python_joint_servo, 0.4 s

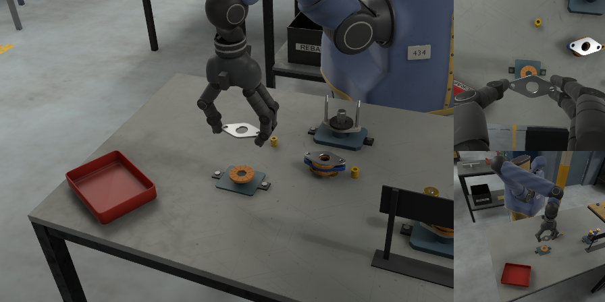R joints -1 140 -5 100 -73 49 51, 558 -668 140, -1 2 -100, 58 81 1, 78, tips 0 -50 177, 15 50 178, -15 50 178. Torso joints 371. Base. Camera 1474 -818 773, -80 10 -59, 19 98 -8
arm.servo_j([-0.018, 2.450, -0.079, 1.738, -1.273, 0.860, 0.891])
arm.gripper.move(0.078)
arm.move_thumb(0.000, -0.050, 0.177)
arm.move_index(0.015, 0.050, 0.178)
arm.move_middle(-0.015, 0.050, 0.178)
torso.move(0.371)
base.move(0.000, 0.000, 0.000)

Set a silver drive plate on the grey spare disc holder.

arm.servo_j([-0.032, 2.385, -0.087, 1.780, -1.232, 0.766, 0.940])
arm.gripper.move(0.063)
arm.move_thumb(0.000, -0.042, 0.176)
arm.move_index(0.015, 0.043, 0.178)
arm.move_middle(-0.015, 0.044, 0.178)
